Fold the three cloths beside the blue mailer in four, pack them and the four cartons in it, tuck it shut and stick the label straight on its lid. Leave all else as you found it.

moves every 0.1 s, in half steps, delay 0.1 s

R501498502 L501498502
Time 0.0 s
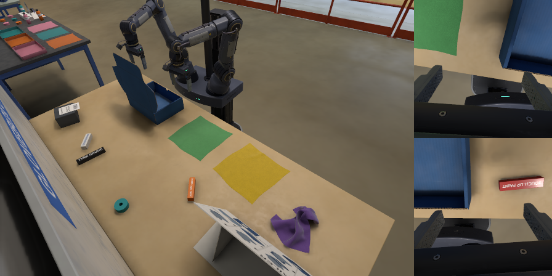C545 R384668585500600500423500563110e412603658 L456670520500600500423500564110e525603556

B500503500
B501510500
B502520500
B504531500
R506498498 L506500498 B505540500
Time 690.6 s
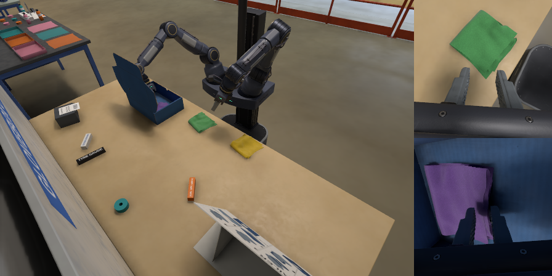C545 R407713541532589468437545563020e434627614 L498685492456589515531500595036e580609534

R488500514513500513500
R488500514512500511500
R489496512510500511503
R491486511511500513500
R491474511513500513504
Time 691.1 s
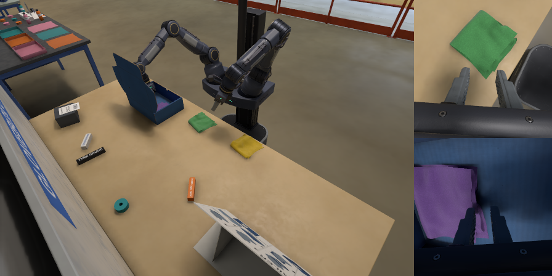C545 R404713544522595478432531567021e438625612 L498685492456589515531500595036e580609534

R495462510512500511500
R498458507509500510500
R499458504506500506500
R503458503504500505503
R505458503503500503500
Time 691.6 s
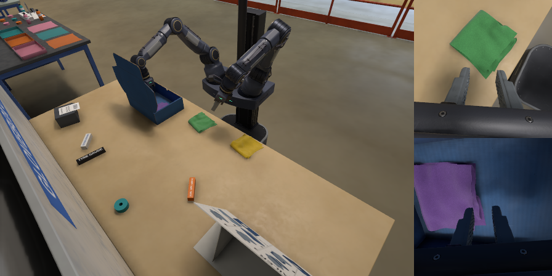C545 R402703546513598487430519569028e443621611 L498685492456589515531500595036e580609534

R508458504503500503500
R508462504503500503500
R511462501503500503500
R511468501
R509476501503500501503
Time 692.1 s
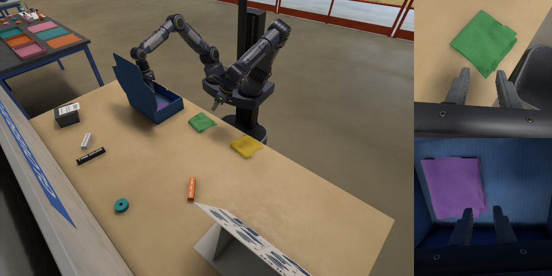C545 R405692546510599489430515570027e447618612 L498685492456589515531500595036e580609534

R505484503
R504488501501500502500
hold
hold
hold
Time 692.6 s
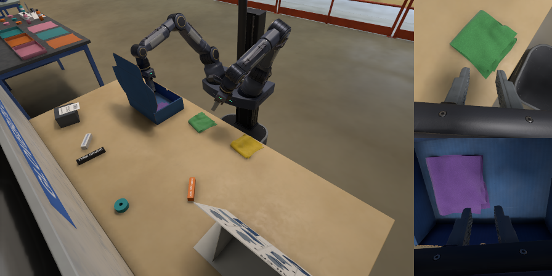C545 R406689546509599490430513570030e448616613 L498685492456589515531500595036e580609534

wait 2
B500501500
B498506500
B496514500
B495521500
B493528500
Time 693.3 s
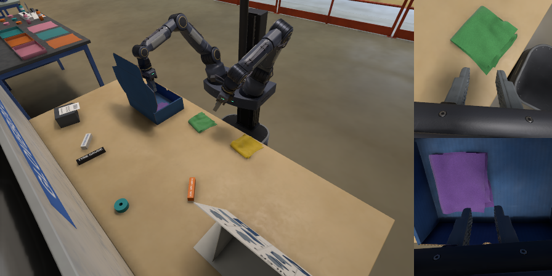C545 R409689545509599490430514570030e451616612 L502685490456589514531500595036e582609533

B491535499
B490541499
B489546499
B487551500
B486556500
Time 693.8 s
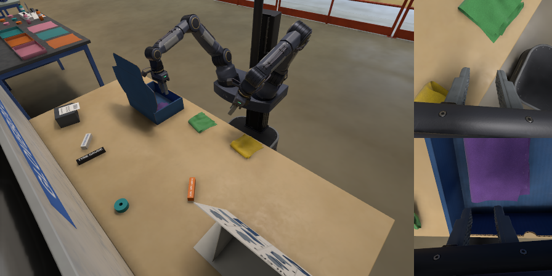C545 R429689535509599490430513570030e469616603 L522685480456589515531500595036e601609524

B485561499
B484564499
B483566499
B483568499
B483568499
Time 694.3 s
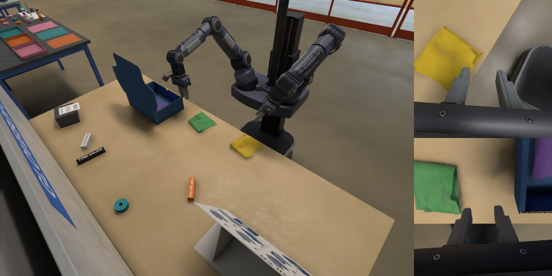C545 R465689519509599490430513570030e508616585 L557685464456589515531500595036e639609505

B483568499
B482570499
B483568500
B484566500
B484564499
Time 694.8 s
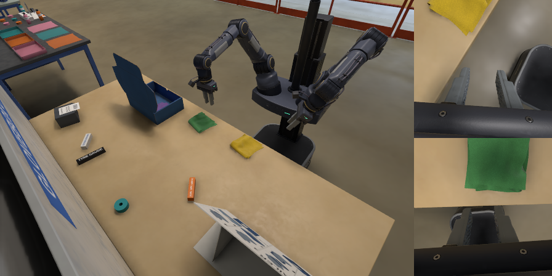C545 R496689504509599490430513570030e535616571 L588685448456589515531500595036e666609492

B485558499
B486556499
B487551500
B488547500
B490539499
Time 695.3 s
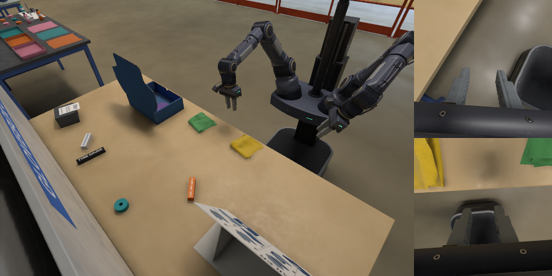C545 R526689489509599490431513571030e569616555 L619685433456588515532500595036e700609475

B492533499
B494527500
B495520500
B497513500
hold
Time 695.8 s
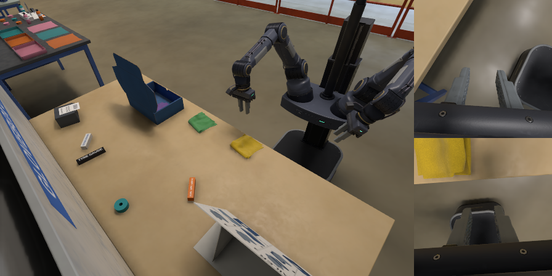C545 R538689483509599490431513571030e580616549 L630685428456588515532500595036e711609469

hold
hold
hold
hold
L499498503
R501500502498502501500 L494498502
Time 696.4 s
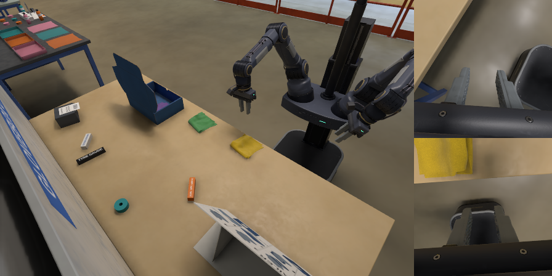C545 R538689483509599490431513571030e582616549 L630685427456589515532500595036e712609469

R501498502497506499500 L490498501
R501498502497510499500 L486500502
R502498499496512499500 L480500502
R504498499493514498500 L473500502501498502500
R504498501493516498500 L469498502
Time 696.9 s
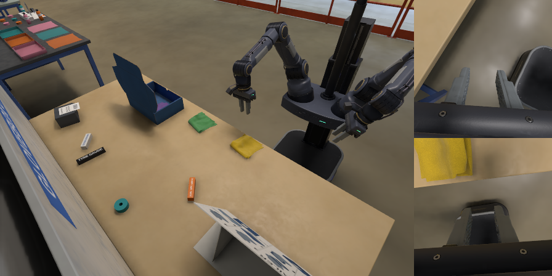C545 R538689483509599487437516576030e582615551 L626685428456588515532500595036e709610466

R503500501491518499503 L465498503
R504500499491522497500 L459500505501498502500
R506500500489526497500 L455502504
R508498499489528497500 L449502504499498503500
R508498499489528497500 L449502504499498503500
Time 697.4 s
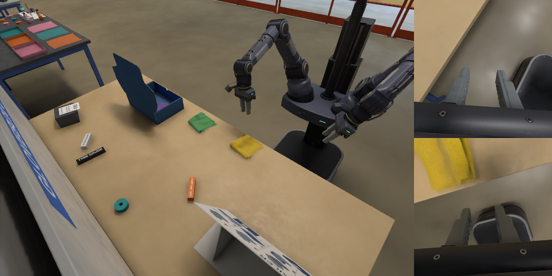C545 R539689482507597476454525585033e584612555 L615686428455588515530499595036e703612463

R510500497486530496500 L447504505
R510502499486530496503 L447504507501498502500
R512500498486530496500 L447504507501498504500
R512500498487530498500 L447506507
R512502498489530497500 L447506507499498503500
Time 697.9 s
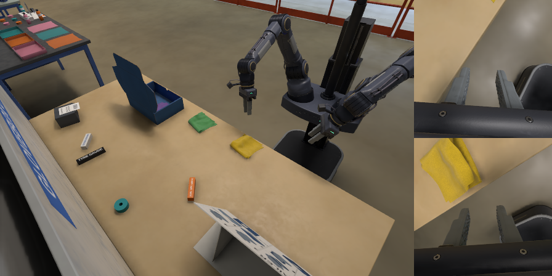C545 R542690481503593464477536591036e587610560 L602687429453587515529499596036e695615459

R512502498488530496500 L450506508499496503500
R512502498486530496500 L452508507
R512502498486530496503 L450508508501498502500
R515502499489530497500 L451508510501498504500
R515502499489528497505 L453508509
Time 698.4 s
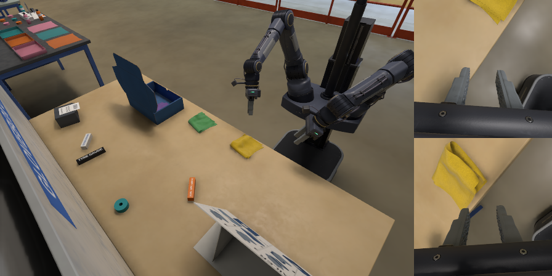C545 R545691480494588453505547588036e591607565 L587689431451586514527500596036e684619457

R514502498485528501500 L453510511499498503500
R514504498484528503500 L451512512499498503500
R518508498485528505500 L453510511501498504500
R520510498484528509504 L455510510
R523514494483526512500 L453510511499498503500
